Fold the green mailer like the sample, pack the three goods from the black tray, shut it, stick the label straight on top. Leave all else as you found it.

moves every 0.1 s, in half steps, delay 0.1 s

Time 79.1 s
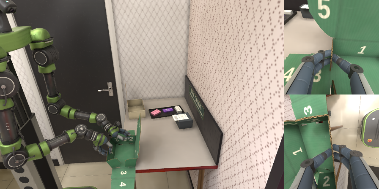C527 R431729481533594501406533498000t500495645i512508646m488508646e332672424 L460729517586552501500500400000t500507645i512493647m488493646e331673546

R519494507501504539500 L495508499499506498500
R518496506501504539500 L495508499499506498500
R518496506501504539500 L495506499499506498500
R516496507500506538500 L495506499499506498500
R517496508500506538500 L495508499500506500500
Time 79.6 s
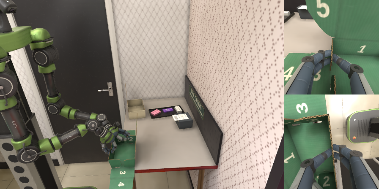C527 R434728482504600501400504501000t500495644i512508646m488508646e343673434 L459730517587550497496500400000t500507645i512493647m488493646e331673545

R518496506500504538500 L495508499502506499500
R518496506501504537500 L495508499501506497500
R512494504501504525500 L493508497499506491500
L493508497499504487500
Rt500524486i500477488m500477488 L493506497499502482500
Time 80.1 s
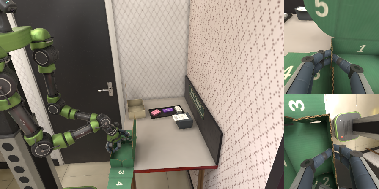C527 R437727483477597501403477504000t500495644i512508646m488509647e357672442 L459731517588547493492500400000t500507645i512493647m488493646e331673545

R500498500500500500500 L493506500497502480500
hold
L496504500500500493500
hold
hold
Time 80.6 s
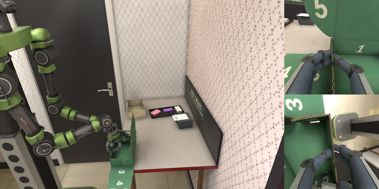C527 R437727483475597501403475504000t500495644i512508647m488509647e358672442 L459731517592537492492499400000t500507645i512492647m488493645e331673545

Li500525486m500520489
Rt500518490i500482491m500482491
R501496502t500506497i500494498m500494498
R501494502t500499500i500501500m500501500
Rt500498500i500502500m500502500
R503490501t500497500i500503500m500503500
R506474499t500496500i500503499m500503499
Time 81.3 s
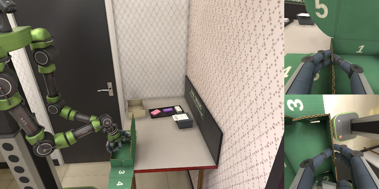C527 R437727484476597501403476504002t500493645i512511647m488512647e358672442 L459731517592538492492500400000t500507645i512493647m488493645e331673545

R509456495500504500500t500487500i500511499m500511499
R505448478509524504500t500479500i500521498m500521498
R499448461519548507500t500477501i500524499m500523499
R494456448527564509500i500514500m500514500
R491460447528570511500m500505500
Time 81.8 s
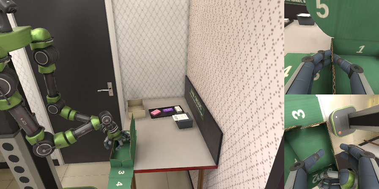C527 R439717480475596513406472520045t500471645i512533646m488533646e359672441 L459731517592537492492500400000t500507645i512493647m488493645e331673545

R490468450526570512500i500500501
R490474452524570513500m500499500
R490482457523570514500i500499500
R489488460521572515500
R489492460521572515500
